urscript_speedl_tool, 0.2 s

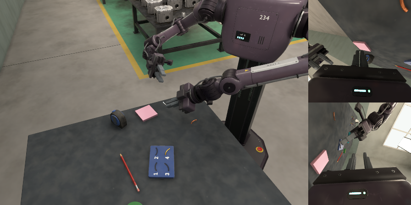R 10 548 822, 25 0 -97, 33 -94 8, 22. L 38 625 726, -72 61 33, -12 37 -92, 3. Camera 698, -3 64 76, 100 4 0

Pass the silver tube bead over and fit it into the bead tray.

speedl(in_tool([-0.003, -0.002, 0.054, 0.00, 0.00, 0.00]), a=5) # right
rq_move(204) # right
speedl(in_tool([-0.036, -0.027, -0.060, 0.24, -0.61, -1.40]), a=5) # left
rq_move(254) # left
